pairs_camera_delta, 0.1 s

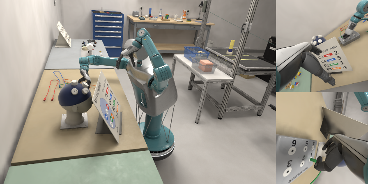R -415 -22 1529, -51 84 -19, 80 37 -47, 17, tips 18 24 106, 17 69 108, 6 44 74. L -78 -169 1371, -8 89 45, 87 -15 47, 96, tips 15 12 123, 21 -106 124, 4 -106 125. Base. Camera 793, 8 -89 -45

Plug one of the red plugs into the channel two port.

R: position x=+1 y=-7 z=-1 rotation rx=-0.5 ry=+1.7 rz=-0.7 grip=+1 thumb thumb_x=-1 thumb_y=+0 thumb_z=-1 index index_x=-1 index_y=+0 index_z=+0 middle middle_x=+0 middle_y=+1 middle_z=-1 | L: position x=+0 y=+0 z=+0 | base forward=+0 left=+0 turn_left=+0.0
